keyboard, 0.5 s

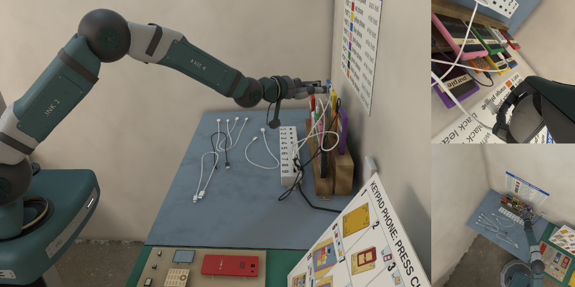R 271 327 882, 98 -2 -18, 17 22 96, 0, tips 18 36 107, 19 49 108, 7 45 63. Base. Camera 606, -5 46 89, 99 11 0

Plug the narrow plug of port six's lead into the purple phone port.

> d34 f15 s3 k4 e1 l4
